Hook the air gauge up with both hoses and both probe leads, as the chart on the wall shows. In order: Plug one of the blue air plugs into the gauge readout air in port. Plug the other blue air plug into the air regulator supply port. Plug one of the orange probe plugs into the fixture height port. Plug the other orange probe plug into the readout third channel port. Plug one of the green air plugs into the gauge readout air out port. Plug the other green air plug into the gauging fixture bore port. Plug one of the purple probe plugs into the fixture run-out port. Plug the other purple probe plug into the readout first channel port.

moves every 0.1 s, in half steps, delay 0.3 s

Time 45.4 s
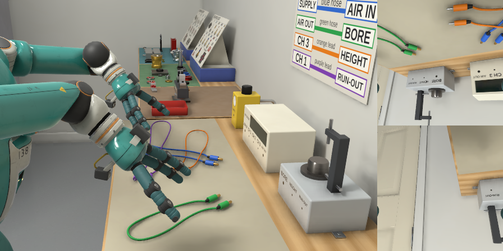C520 R498589401574567491508505600126t500425646i512574647m488574647e419538341 L480588499568569477533498594126t500575645i512426647m488426647e423566583

L494506499
hold
hold
hold
Rt500508500i500492500m500492500 L502524500t500492500i500508500m500508500
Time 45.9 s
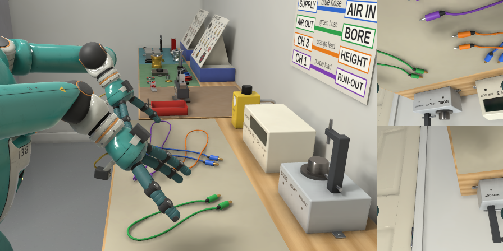C520 R498589401574567491508505600126t500425646i512574647m488574647e419538341 L473594497558579483537493592126t500575645i512426647m488426647e426563579

Rt500512500i500488500m500488500 L501546502500498500500t500488500i500512500m500512500
Rt500511500i500489500m500489500 L500534502t500489500i500511500m500511500
Rt500509499i500490499m500490499 Lt500491499i500511499m500511499
Rt500507500i500489500m500489500 L499500498t500493500i500511500m500511500
Rt500506500i500489500m500489500 Lt500494500i500511500m500511500
Rt500506500i500488500m500488500 Lt500494500i500512500m500512500
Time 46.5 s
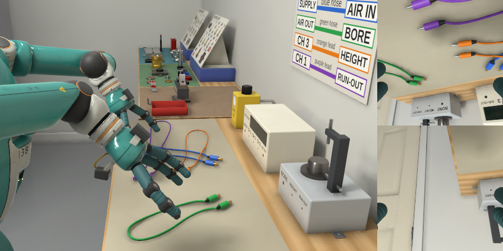C520 R498589401574567491508505600113t500434646i512564647m488564647e419538341 L473600497558580483537493593113t500566646i512435647m488435647e426567579

Rt500507500i500489498m500489498 Lt500493500i500512497m500512497
Rt500507499i500489493m500489493 Lt500493500i500512493m500512493
Rt500508499i500488487m500488487 Lt500492500i500513487m500513487 B503501499
Rt500508498i500488486m500488486 Lt500491498i500512486m500512486 B512505497
Rt500509495i500489490m500489490 Lt500491494i500511490m500511490 B525511495
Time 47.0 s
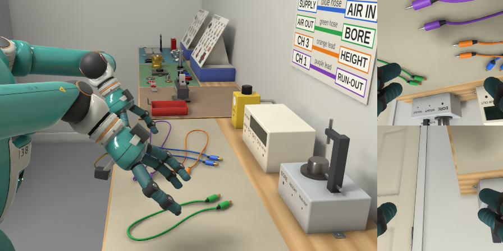C520 R498589401574567491508505600087t500445646i512549647m488549647e419538341 L473600497558579483537493593087t500556646i512452647m488452647e426567579

Rt500509491i500489495m500489495 Lt500491491i500510496m500510496 B537516493
Rt500511488i500490499m500490499 L509506506t500490488i500506499m500506499 B546519491
Rt500512489i500495500m500495500 Lt500488489i500505500m500505500 B553521489
Rt500510493i500495500m500495500 Lt500490492i500505500m500505500 B555523488
Rt500507497i500496500m500496500 Lt500492496i500505500m500505500 B554523489
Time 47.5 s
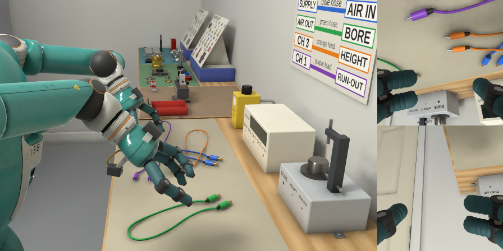C520 R505588405574567490509504599053t500459641i512528631m488528631e426537346 L482600501558579482538493592052t500541641i512472631m488472631e436567584

Rt500505499 Lt500495499 B550521490
Rt500505500 Lt500495500 B543518491
B533514493
Rt500505499i500498499m500498499 Lt500493498i500504498m500504498 B522509495
Rt500503500i500500499m500500499 Lt500499500i500501500m500501500
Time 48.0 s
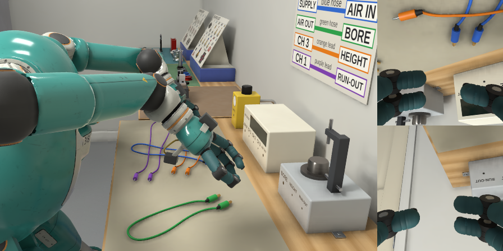C520 R529589417573567487513505599031t500473630i512520631m488520631e447538361 L510600514557579480542493591030t500527629i512480631m488480631e467567599

Rt500502499i500498499m500498499 Lt500495498i500504498m500504498
Rt500502500i500501500m500501500 Lt500499501i500498501m500498501
Rt500501500
hold
hold
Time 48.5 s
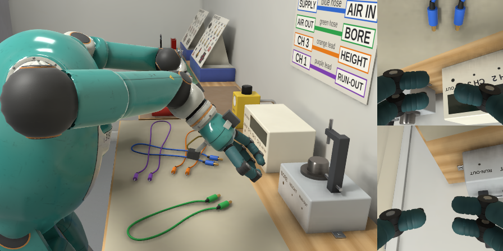C520 R538589420573567486515505599024t500478629i512519630m488519630e455538367 L520600518557580479543493590022t500522629i512482630m488482630e478567603

hold
hold
hold
hold
L500518498505500515500
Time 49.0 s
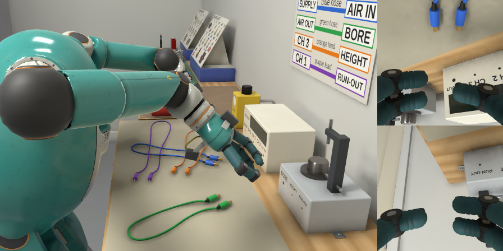C520 R537589420573567486515505599023t500479629i512519630m488519630e454538366 L520600518557579479543493590023t500520629i512481631m488481631e478567603

L501534494512500533500
L503538492516502544500
L505536495520502548500
L505536495519500550500
L503536494518500548500
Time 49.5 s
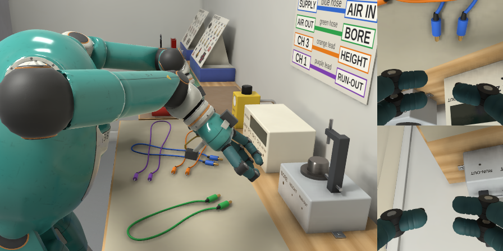C520 R537588420573567486515505599023t500479629i512519630m488519630e454538366 L520604517547587483544494590023t500520629i512481631m488481631e480567600

L503538496514502537500
L502536498510502524500
L500522500506500511500
hold
hold
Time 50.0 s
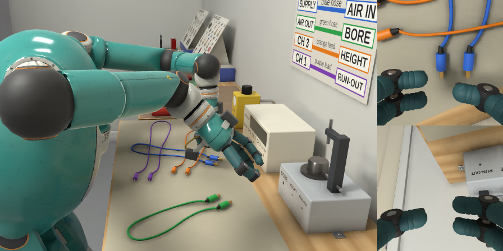C520 R537589420573567486515505599023t500479629i512519630m488519630e454538366 L520615516505600498546500589023t500520629i512481631m488481631e487566586

hold
L494516501
L489532502500502500500
L489536502
L494528501
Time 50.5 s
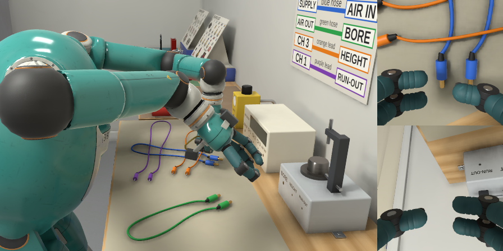C520 R537589420573567486515505599023t500479629i512519630m488519630e454538366 L519617516500600500546500589023t500520629i512481631m488481631e488567584

L497526495
L498524491
L497518493
L497514495
L497514493
